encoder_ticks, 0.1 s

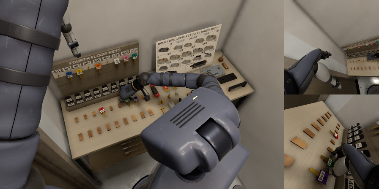R joints 38 49 -58 88 73 -43 -40, 550 -234 18, 16 -9 -98, 48 88 0, 23, tips 15 20 125, 15 73 125, 6 44 74, -10 40 66, -22 39 59. L joints 155 12 -91 59 112 -108 50, 412 48 762, 0 0 -100, -100 0 0, 96, tips 15 12 123, 21 -106 124, 4 -106 125, -13 -107 122, -28 -104 102. Torso joints 816. Base. Camera 53 176 1061, 37 -40 -84, -73 -69 1
2480,2607,1391,3049,2880,1562,1593,23,15,20,125,15,73,125,6,44,74,-10,40,66,-22,39,59,3812,2187,1013,2718,3318,819,2616,96,15,12,123,21,-106,124,4,-106,125,-13,-107,122,-28,-104,102,816,0,0,2048

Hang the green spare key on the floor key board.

2480,2608,1391,3049,2880,1562,1593,22,15,23,125,15,71,125,6,43,74,-10,40,65,-22,39,59,3812,2187,1013,2718,3318,819,2616,96,15,12,123,21,-106,124,4,-106,125,-13,-107,122,-28,-104,102,816,0,0,2048
